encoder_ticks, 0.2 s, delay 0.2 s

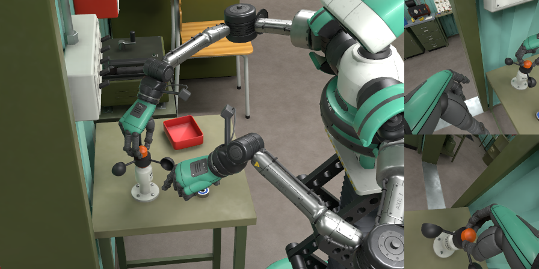R joints 85 42 -85 86 84 -52 -3, 586 -108 160, -1 -1 -100, 70 71 -1, 21, tips 16 29 124, 24 65 125, 6 65 124, -10 40 59, -21 40 53. L joints 58 64 -45 123 66 -68 61, 483 151 256, -1 -42 -91, -100 0 1, 72, tips 15 12 123, 15 -106 124, 6 -44 74, -10 -40 67, -21 -39 60. Torso joints 286. Base. Camera 588 1137 1176, -10 -78 -62, -99 14 0
3015,2528,1087,3027,3005,1454,2019,21,16,29,124,24,65,125,6,65,124,-10,40,59,-21,40,53,2708,2777,1533,3449,2804,1279,2744,72,15,12,123,15,-106,124,6,-44,74,-10,-40,67,-21,-39,60,286,0,0,2048

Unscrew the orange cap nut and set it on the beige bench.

2979,2406,1186,2761,3273,1241,1379,20,16,27,124,25,65,125,6,66,125,-10,40,59,-22,40,54,2708,2776,1533,3448,2804,1278,2743,72,15,12,123,15,-106,124,6,-44,74,-10,-40,66,-21,-39,60,286,0,0,2048
